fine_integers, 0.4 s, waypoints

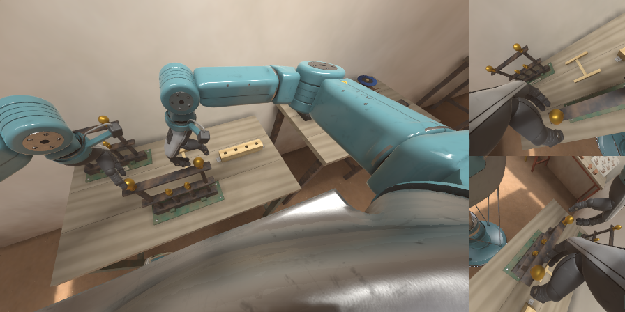R 374 -4 332, 3 -41 -91, 8 91 -41, 53, tips 15 13 124, 21 79 125, 4 82 125. L 379 205 331, -40 -9 -91, -85 -35 41, 53, tips 15 -13 124, 21 -81 126, 4 -81 125. Base. Head -21 57. Camera 99 -24 728, 51 -19 -84, -35 -94 0
37422,-376,33220,1135,30292,-6457,5252,1511,1305,12436,2119,7939,12543,414,8176,12536,37880,20468,33143,23156,-15770,-4057,5330,1521,-1285,12444,2119,-8101,12552,415,-8129,12510,0,0,0,-3587,9983

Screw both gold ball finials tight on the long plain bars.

37298,-640,32303,-11453,26377,-5245,4637,1513,1545,12443,2118,7799,12555,412,7805,12537,37924,20547,32262,25328,-11174,-3162,4660,1526,-1450,12439,2117,-7775,12550,414,-7822,12499,-43,43,1,-3570,9977
